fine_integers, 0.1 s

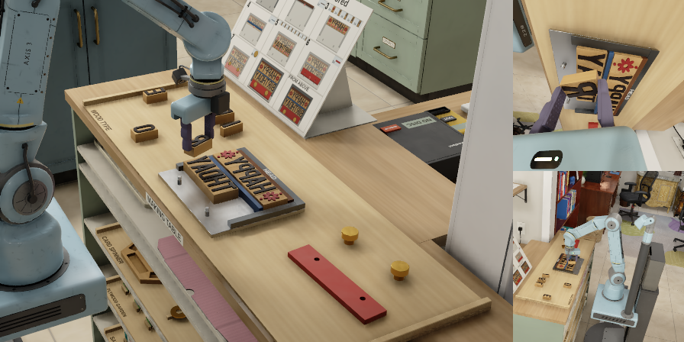R 425 -31 98, 0 0 -100, 93 37 0, 50. Camera -199 -1320 860, 43 75 -51, 88 -48 3
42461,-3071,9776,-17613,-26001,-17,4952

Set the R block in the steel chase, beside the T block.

43017,-9012,10005,-19993,-24259,112,4019
